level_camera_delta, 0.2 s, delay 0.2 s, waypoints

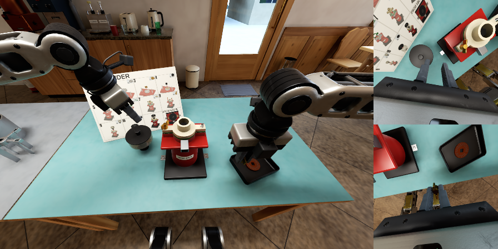R 158 316 177, 0 100 1, 100 0 6, 15. L -166 261 295, 23 95 20, 66 0 -75, 30. Base. Head 0 46. Camera 507, 0 72 70, 100 0 0

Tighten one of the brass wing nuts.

R450448554499488500485 L461537506516475486500 B500500500
